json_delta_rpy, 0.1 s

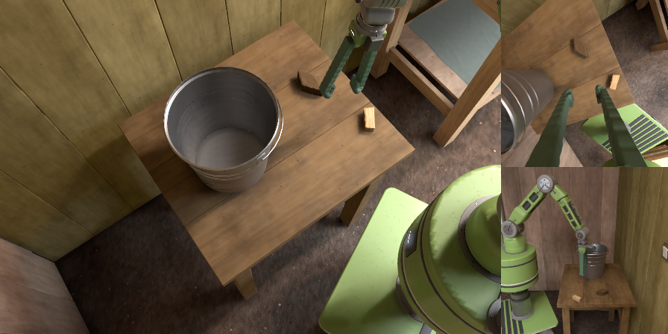R 518 -254 951, 10 15 -98, -69 -71 -18, 62. Camera 336 409 1997, 24 -31 -92, -86 -51 -5

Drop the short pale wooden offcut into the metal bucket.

{"arm": {"position": {"x": -14.2, "y": -8.9, "z": -16.8}, "rotation": {"roll": -1.4, "pitch": 1.1, "yaw": -2.7}}}
